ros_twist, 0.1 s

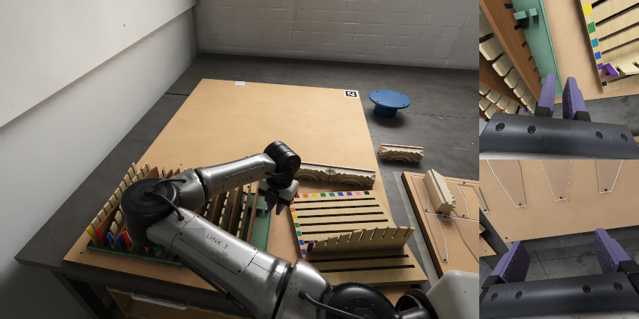R 379 -360 220, 0 0 -100, 0 -100 0, 94. L 401 361 146, 0 0 -100, -36 -93 0, 15. Camera -130 357 756, 75 16 -64, 20 -98 -1

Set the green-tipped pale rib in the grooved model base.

right_twist: {linear: {x: 0.000, y: 0.000, z: 0.000}, angular: {x: 0.00, y: 0.00, z: 0.00}}
right_gripper: {position: 0.094}
left_twist: {linear: {x: 0.016, y: 0.246, z: 0.000}, angular: {x: -0.03, y: 0.04, z: 0.94}}
left_gripper: {position: 0.015}
